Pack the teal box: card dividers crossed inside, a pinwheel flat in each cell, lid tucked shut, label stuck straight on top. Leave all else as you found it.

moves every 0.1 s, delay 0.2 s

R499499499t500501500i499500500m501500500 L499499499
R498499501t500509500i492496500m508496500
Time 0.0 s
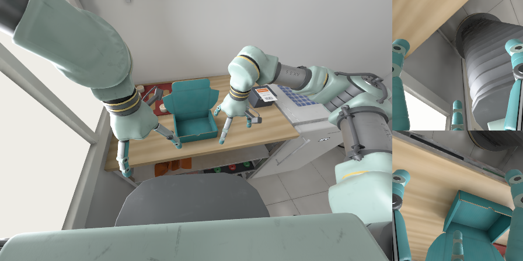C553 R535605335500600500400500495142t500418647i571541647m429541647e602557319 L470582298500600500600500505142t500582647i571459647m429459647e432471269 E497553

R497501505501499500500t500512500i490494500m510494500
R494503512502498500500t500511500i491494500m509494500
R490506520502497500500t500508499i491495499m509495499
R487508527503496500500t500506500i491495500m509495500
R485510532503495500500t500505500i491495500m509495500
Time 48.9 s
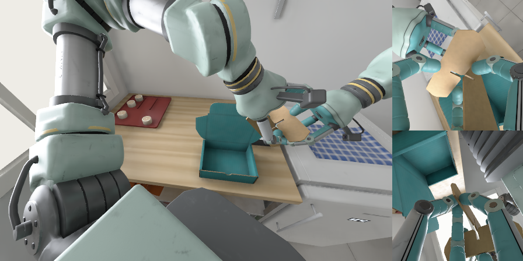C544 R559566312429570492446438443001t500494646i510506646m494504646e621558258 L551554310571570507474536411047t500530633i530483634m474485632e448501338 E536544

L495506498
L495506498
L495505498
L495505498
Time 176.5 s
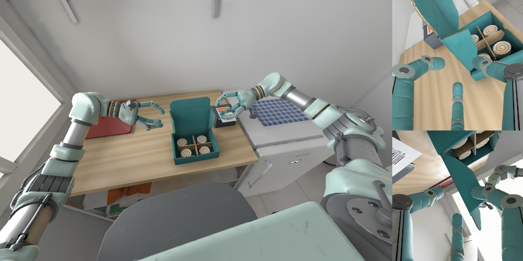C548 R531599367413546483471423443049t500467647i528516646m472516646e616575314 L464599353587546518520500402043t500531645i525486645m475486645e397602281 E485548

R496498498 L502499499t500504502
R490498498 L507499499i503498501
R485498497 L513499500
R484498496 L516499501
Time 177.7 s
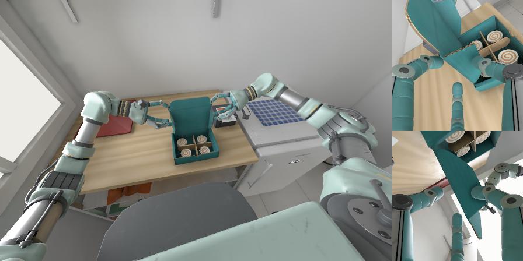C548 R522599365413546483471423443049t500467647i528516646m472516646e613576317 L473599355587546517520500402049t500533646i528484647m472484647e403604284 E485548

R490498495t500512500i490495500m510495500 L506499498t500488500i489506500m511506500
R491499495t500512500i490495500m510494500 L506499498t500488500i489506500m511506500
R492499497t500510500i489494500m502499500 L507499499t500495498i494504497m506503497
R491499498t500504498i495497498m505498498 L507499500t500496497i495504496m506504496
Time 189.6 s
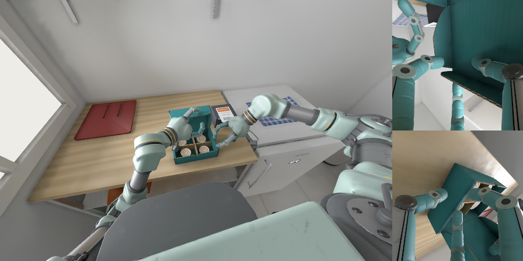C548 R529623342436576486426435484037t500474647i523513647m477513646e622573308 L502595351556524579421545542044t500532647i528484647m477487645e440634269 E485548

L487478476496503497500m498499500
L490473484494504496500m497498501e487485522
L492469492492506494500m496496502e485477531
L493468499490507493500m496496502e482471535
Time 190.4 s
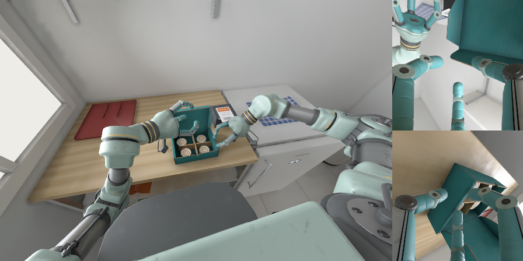C548 R529622342436576486426435484037t500474647i523513647m477513646e622573308 L496581340565529570429557542049t500532646i529483647m472485647e431625279 E485548

L488481519482509491500
L487487522482509491500
L487493524481509491500
L487498525481509492500
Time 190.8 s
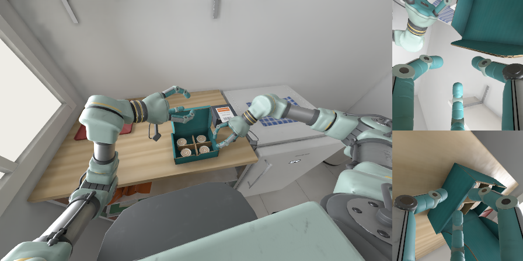C548 R529623342436576486426435484037t500474647i523513647m477513646e622573308 L493573345575534557440571537049t500532646i529483647m472484647e422613288 E485548

L487503526480508493500e494481512
L488507527480507494500
L488511527480507494500
Rm498497501 L489514526480507495500
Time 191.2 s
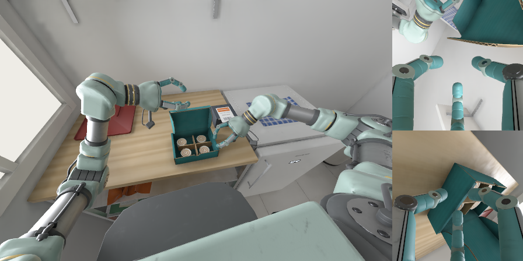C548 R529623342436576486426435484037t500474647i523513647m477513646e622573308 L489572353583538541450583525049t500532646i529483647m472484647e418605292 E485548

L489518524481506495500
L489519522481505496500
L491519518483504497500
Rm497497501 L493515513487503498500
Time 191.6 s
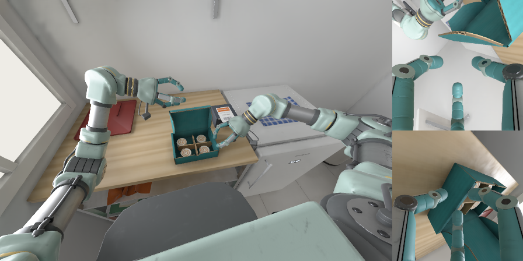C548 R529622342436576486426435484037t500474647i523513647m477513647e623572308 L486576361588540525457590508049t500532646i529483647m472484647e417599296 E485548

Ri500495500 L495509507492502499500
L497505503
hold
hold
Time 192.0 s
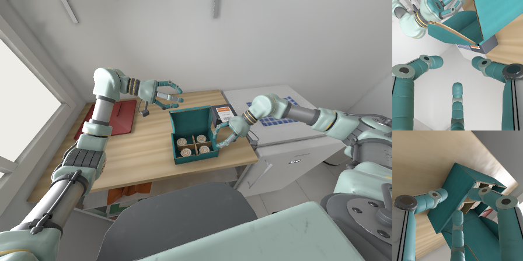C548 R529622342436576486426435484037t500474647i523513647m478513647e623572308 L484582366590540514460592495049t500532646i529483647m472484647e418595299 E485548

L499499499500500500500
Rm496496500
hold
Ri500495499
R500503499 L500499497
R500502499 L501501494
L502503490501500500500
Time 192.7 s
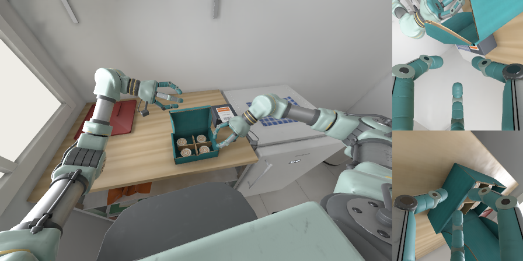C548 R529622342436576486426435484037t500474647i523513647m477513647e623572308 L483583366591540513460591494049t500532646i529483647m472484647e418594299 E485548

L502505486502500500500
L503505485504501501500
L503505485505502501500
Rm497497501 L503504486508503501500
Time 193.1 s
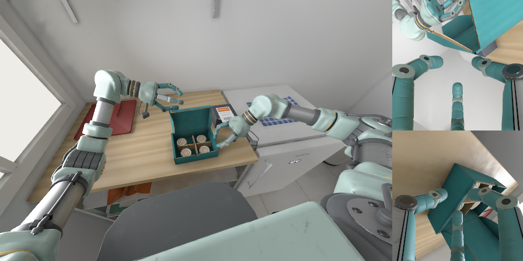C548 R529622342436576486426435484037t500474647i523513646m477513646e623572308 L484584364590540513460591495049t500532646i529483647m472484647e417597297 E485548

L503504487510503501500
L503504487511504502500e505513494
Ri500496500 L503504486512504502500
L504505485513505503500
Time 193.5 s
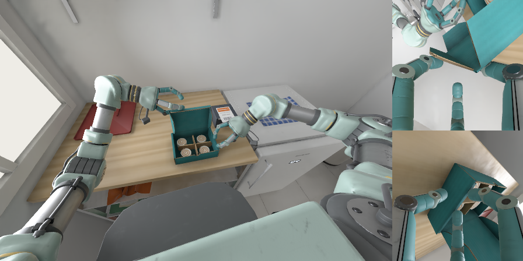C548 R529622342436576486426435484037t500474647i523513646m477513646e623572308 L485586360590540514459591503049t500532646i529483647m472484647e417601295 E485548

L505506483515505503500
L505506482516505503500i501502500
Ri501496500 L506507481517506503500i501503500
L505507481518506504500
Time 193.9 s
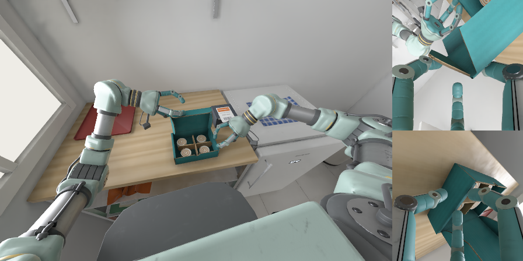C548 R529622342436576486426435484037t500474647i523513647m477513647e623572308 L487587355590541516457588518049t500532646i528482647m472484647e418606292 E485548

L506508481518506505500
L506509481517506507500i502504500
L506510482516506509500i503504500e506511492
L506512483515506510500
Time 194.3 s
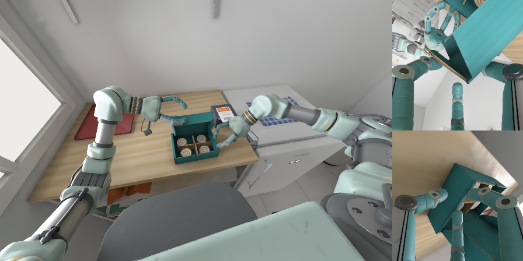C548 R529622342436576486426435484037t500474647i523513647m477513647e623572308 L489590349589541518455581538048t500532646i527482646m472484647e419611288 E485548

L506512484514506511500i504504500
L505513484514506511500
Rm497498500 L505512485513506511500i504504500
L504511487511505510500
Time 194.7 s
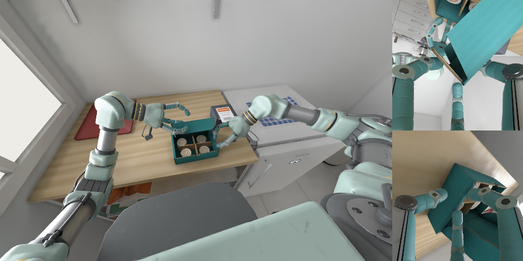C548 R529623342436576486426435484037t500474647i523513647m477513647e623573308 L491594344586547520450568555048t500532646i527483646m472484647e420615286 E485548

L503508491508504508500i504505500
L501505494505503505500
Li503506501
hold
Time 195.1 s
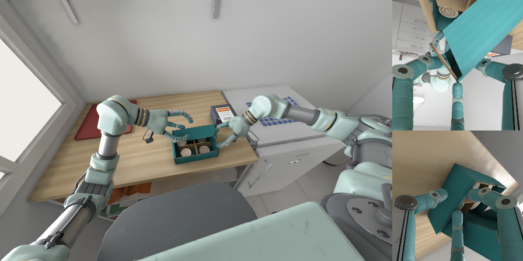C548 R529623342436576486426435484037t500474647i523513647m476513646e622573308 L492598339582553522447554566049t500532646i529482646m472484647e420616284 E485548

Ri502496500
hold
Rm498497501
L499502500501500501500
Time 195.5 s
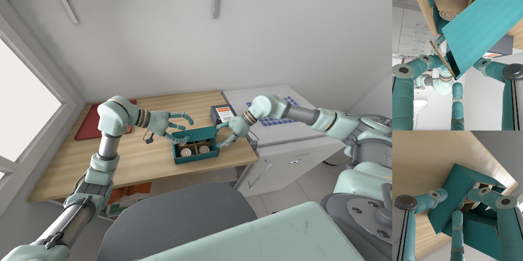C548 R529623342437576486426435484037t500474647i523513647m476513646e622573308 L493598339581555521447552568050t500532646i530483647m472484647e420616284 E485548

R499501499 L499504499503501503500i501506499
L501508496506504506500
L502513494510506509500e506505499
Rm498498501 L503516492512508511500e507506498
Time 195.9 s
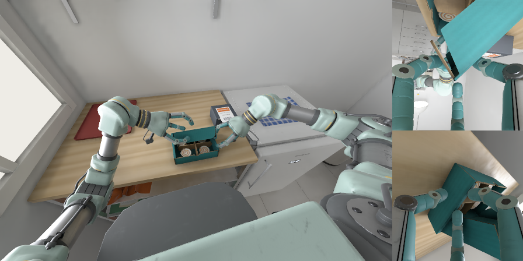C548 R529623342436576486426435484037t500474647i523513647m477513647e622573308 L493599338580555522447550569049t500532646i529483647m472484647e420617284 E485548

L503517492512509511500
L503515493512509511500t500501500
L503514494511509510500
L503513495510508509500
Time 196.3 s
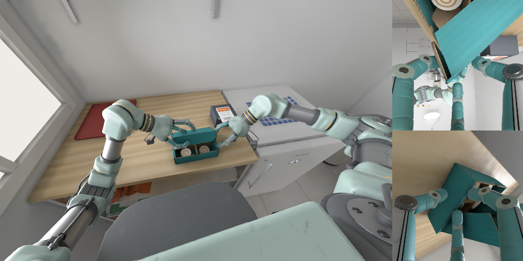C548 R529622342437576487426435484037t500474647i523513647m477513647e622572308 L494604336576561522449534579049t500532646i529483647m472484647e421618283 E485548

Ri500499500 L503512495510508508500
Ri499503500m498497500 L503511495510508507500t500499500
L504511494510509506500i499504499
L504511493510510505500i498504499e510509494
